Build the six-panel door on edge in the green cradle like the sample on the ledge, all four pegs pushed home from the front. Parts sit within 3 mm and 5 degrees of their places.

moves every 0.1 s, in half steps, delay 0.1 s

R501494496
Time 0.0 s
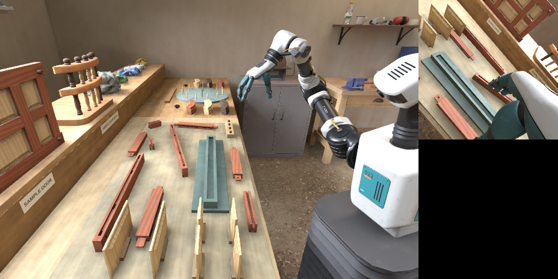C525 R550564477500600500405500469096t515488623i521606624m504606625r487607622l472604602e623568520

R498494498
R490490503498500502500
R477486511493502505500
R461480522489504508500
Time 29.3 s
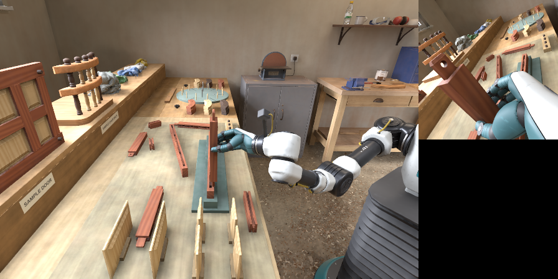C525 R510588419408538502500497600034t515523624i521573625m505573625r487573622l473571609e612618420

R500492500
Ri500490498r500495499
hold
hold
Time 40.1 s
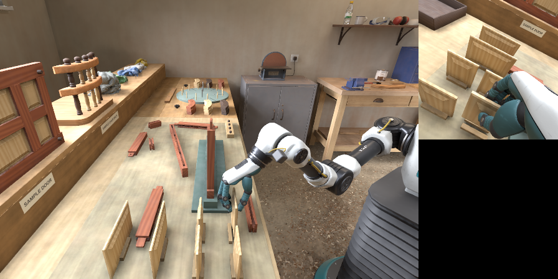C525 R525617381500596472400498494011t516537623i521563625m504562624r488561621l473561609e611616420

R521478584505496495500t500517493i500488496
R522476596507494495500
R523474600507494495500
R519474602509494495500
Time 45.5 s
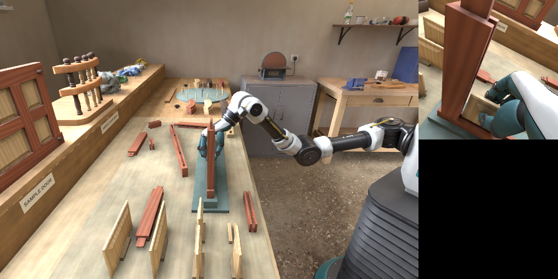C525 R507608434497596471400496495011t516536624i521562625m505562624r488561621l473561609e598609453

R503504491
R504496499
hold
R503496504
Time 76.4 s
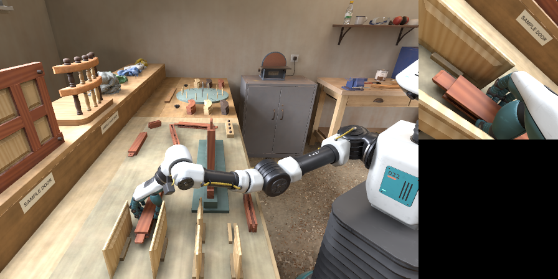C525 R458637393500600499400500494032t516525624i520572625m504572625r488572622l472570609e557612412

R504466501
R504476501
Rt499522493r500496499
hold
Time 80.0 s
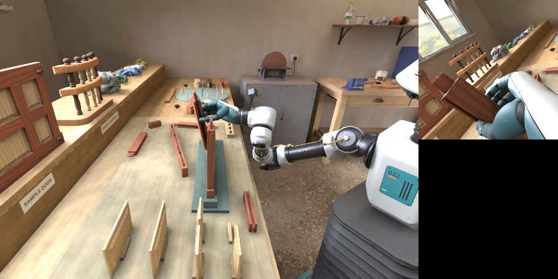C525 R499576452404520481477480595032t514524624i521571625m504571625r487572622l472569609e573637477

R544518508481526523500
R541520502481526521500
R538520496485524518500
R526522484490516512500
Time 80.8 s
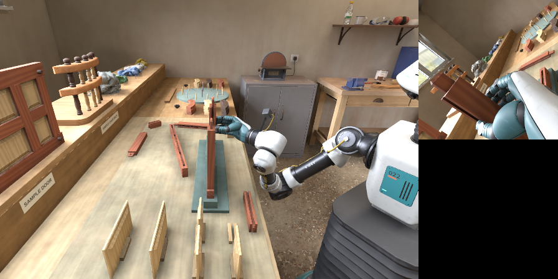C525 R509583450400501502502492600032t514524624i521571625m504571625r487572622l472569609e579654455

hold
hold
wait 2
R504496497
hold
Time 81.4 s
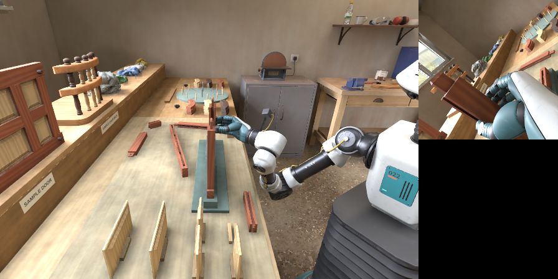C525 R509583450400501501501492600032t514524624i521571625m504571625r487572622l473570609e579654455

hold
Rt502523493l499499500
hold
hold
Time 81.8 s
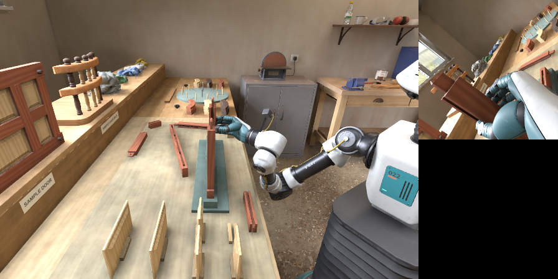C525 R509583450400501501501492600032t515524624i521571625m504571625r487572622l472569609e579654455

R502494498496500501500
R498490500492498499500
R496488501490498499500
R499490496494498499500
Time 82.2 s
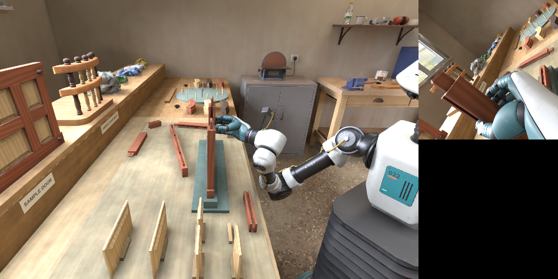C525 R508582450400501501500496600032t515525624i521571625m504571625r487572622l472569609e578654454

R502496490
R504498485
R504498485
R504500487
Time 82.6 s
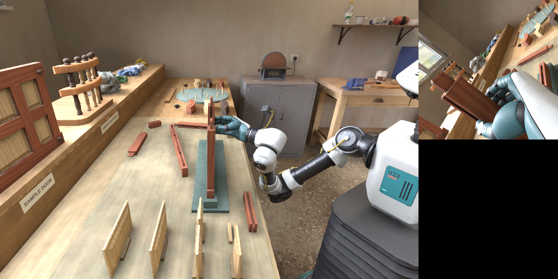C525 R508582449400502500500498600032t515525624i521571625m504571625r487572622l472569609e577654450

R502500490
R503504493
R504506497
R504508499
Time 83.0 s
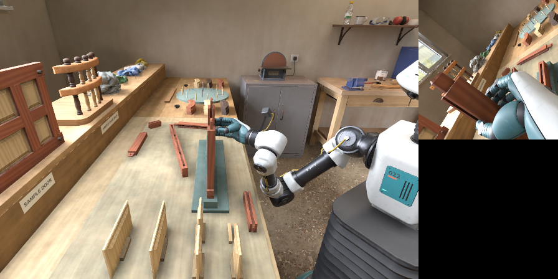C525 R508584447400502500500498600032t515524624i521571625m504571625r487572622l472570609e578655447

R504508499
R504508499
R504508499
R502508500
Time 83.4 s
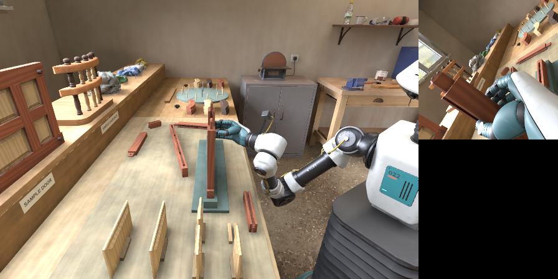C525 R508587447400502500500498600032t515524624i521571625m504571625r487572622l472570609e580657449

R502508498
R502508498
R504508497
R504508499
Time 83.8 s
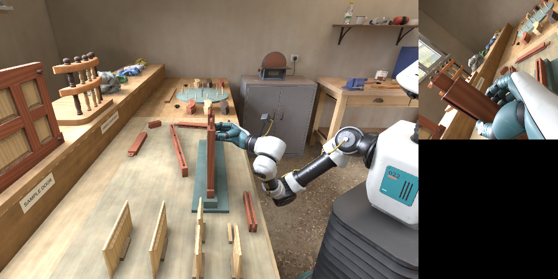C525 R508589447400502500500498600032t515524624i521571625m504571625r487572622l472570609e582658450

R504506499498500500500
R504508497
hold
R502500498
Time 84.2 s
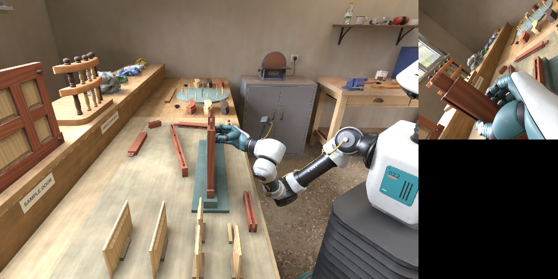C525 R508591447400502500500498600032t515524624i522571625m504571625r487573622l472570609e583659451

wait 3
Rt501515496i499493498m500496498r500497499l501500500
Rt500504500i500498500m500499500r500499500l501500500
Rt500498500i500501500m500501500r500502500l500502500
Rt500496500i500503500m500503500r500504500l499504500
Rt500492500i500507500m500507500r500507500l499509500
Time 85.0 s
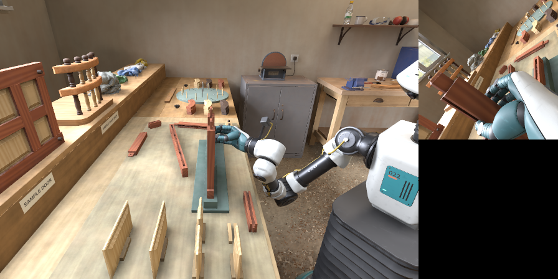C525 R508591447400502500500498600034t515523625i522572625m504572625r487573622l473570609e584659451

Rt500491500i500509500m500509500l500510500
Rt500494500i500506500m500505500r500503500
Ri500501500m500501500
R512496498
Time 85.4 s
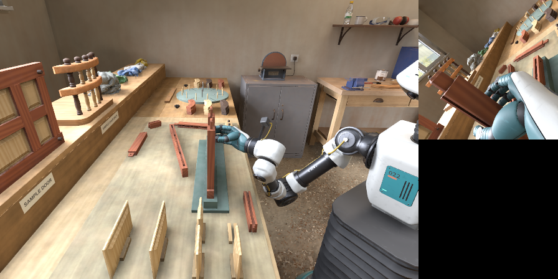C525 R508591447400502500500498600051t515514624i522581625m504580625r487580622l472581609e584659451

R536496499
R556488496500498502500t500506500i499495500m500495500r500495500l500495500
R558458483500490502500
R546432469501480504500i500495500r500495500l500495500
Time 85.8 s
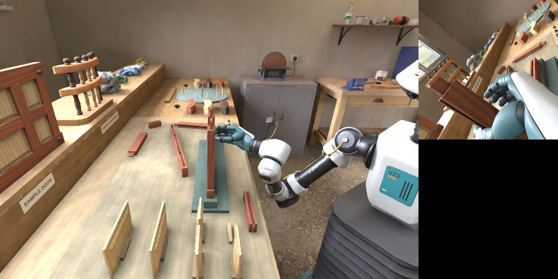C525 R514591447400501499499498600048t515515624i521579625m504578625r487579622l473581609e586661450

R530414457500472512500t500504500i500496500m500496500r500495500l500495500
R518412455503468518500t500504500i500496500m500496500
R510420456503468522500t500501500i500500501m499500500
R508432458506470525500t501509499i500496500m500498500
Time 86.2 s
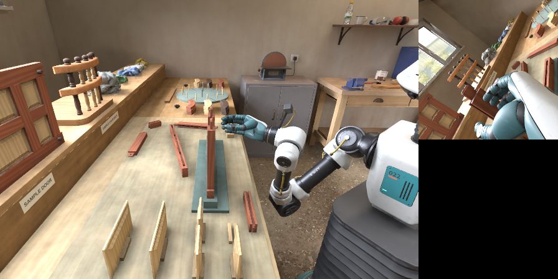C525 R520575439402495482482497598036t515521624i521573625m504573625r487572622l473574609e580657435

R506442459506470525500t500501500i500499500m500500501
R504450459504468526500t501510498i500494499m500496500
R506458457504468526500t499497500i500500501m500499500
R510464456504468524500i500501500
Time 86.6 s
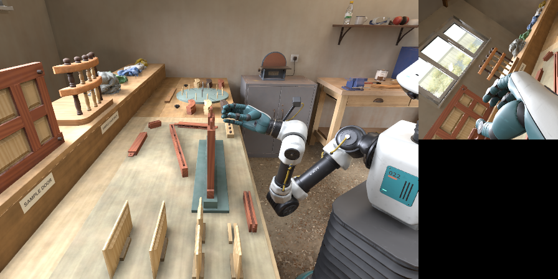C525 R521562428412478458460488591027t516528624i521569625m504571625r487571622l473573609e578655436

R515466453505466521500i500502500
R517470451505464521500
R517474449507464519500
R516478445508464515500
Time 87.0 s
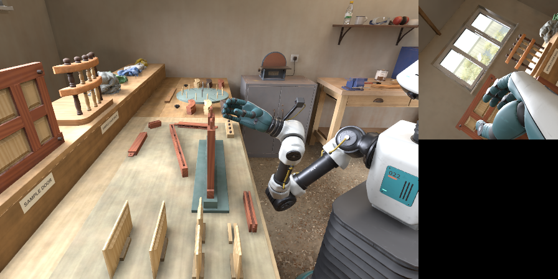C525 R523556419427468440444479580032t515524624i521570625m504571625r487571622l473573609e578655442

R517482439510462511500
R512492433511464506500
R501506425516466498500
R486520419521472489500
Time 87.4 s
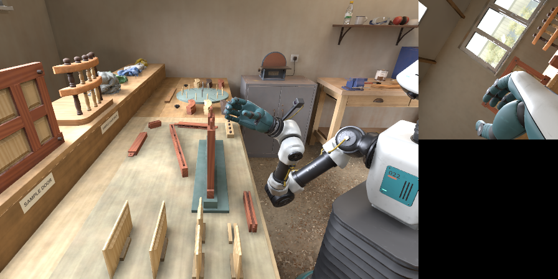C525 R526553407447467422428469562032t515523624i521570625m504571625r487571622l473573609e578655446

R468536420525482480500
R455546426529492475500
R450550433531500475500
R451546443531504477500
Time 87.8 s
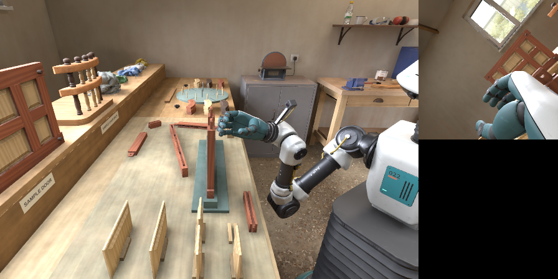C525 R520561391457487411416470545032t515523624i521570625m504571625r487571622l473573609e578654429

R452546451533506477500
R455544456533508477500
R458542460533508477500
R458540462535506479500
